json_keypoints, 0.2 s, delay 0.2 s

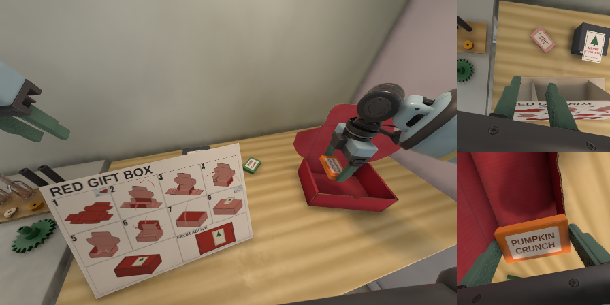R 487 -373 160, 1 1 -100, -98 19 -1, 90. L 453 297 356, 39 2 -92, 4 -100 0, 35. Base. Camera 196 -8 518, 73 -7 -68, -10 -100 0
{"right": {"points": [485.7, -374.6, 279.7, 540.6, -383.6, 160.1, 432.9, -362.9, 159.4]}, "left": {"points": [406.5, 294.6, 466.2, 454.5, 269.0, 355.8, 452.4, 324.2, 355.9]}, "base": [0.0, 0.0, 0.000]}

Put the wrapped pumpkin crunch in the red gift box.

{"right": {"points": [493.5, -381.2, 243.3, 547.8, -389.7, 123.9, 442.9, -368.9, 122.6]}, "left": {"points": [406.5, 294.6, 466.2, 454.5, 269.1, 355.8, 452.3, 324.2, 355.8]}, "base": [-0.1, 0.0, 0.000]}
